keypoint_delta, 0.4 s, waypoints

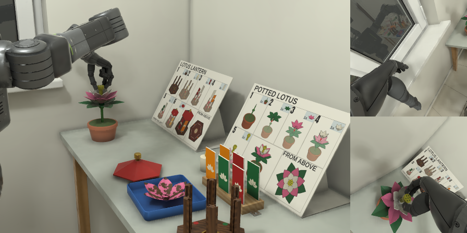R -290 375 1604, 1 100 -1, 73 0 68, 24, tips 15 28 124, 24 67 126, 5 68 125, -10 42 57, -22 42 52. L -796 235 1377, 0 100 0, 0 0 -100, 96, tips 15 12 123, 21 -106 124, 4 -106 125, -13 -107 122, -28 -104 102. Camera 591, 0 30 95, 100 0 0

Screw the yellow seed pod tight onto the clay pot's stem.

R502500499531500492467500511t500501500i500498500m500498500r500499504l501498504 L501500500500500501500500501
